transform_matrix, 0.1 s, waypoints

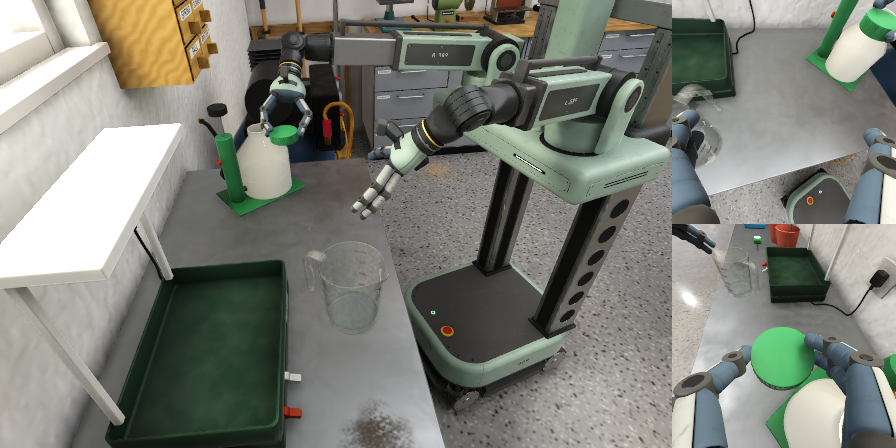R 695 -120 1118, 38 72 -58, 91 -40 11, 59, tips 0 -42 145, 12 30 146, -12 38 147. L 605 161 1099, 56 -44 -70, -54 -84 10, 126, tips 0 93 134, 12 -92 135, -12 -92 135. Camera 896 791 1537, -27 -74 -62, -93 37 -4
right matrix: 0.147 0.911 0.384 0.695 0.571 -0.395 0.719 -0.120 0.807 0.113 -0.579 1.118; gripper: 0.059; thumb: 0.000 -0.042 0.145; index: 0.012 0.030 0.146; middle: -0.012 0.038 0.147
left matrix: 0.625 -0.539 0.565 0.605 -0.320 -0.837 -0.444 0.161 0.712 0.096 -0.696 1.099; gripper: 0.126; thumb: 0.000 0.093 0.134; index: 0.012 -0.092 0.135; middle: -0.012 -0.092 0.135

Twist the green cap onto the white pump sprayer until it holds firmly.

right matrix: 0.140 0.917 0.374 0.720 0.573 -0.383 0.724 -0.178 0.807 0.114 -0.579 1.136; gripper: 0.043; thumb: 0.000 -0.034 0.145; index: 0.012 0.027 0.145; middle: -0.012 0.028 0.146
left matrix: 0.555 -0.601 0.574 0.628 -0.354 -0.796 -0.491 0.072 0.753 0.070 -0.655 1.079; thumb: 0.000 0.092 0.134; index: 0.012 -0.091 0.135; middle: -0.012 -0.091 0.135
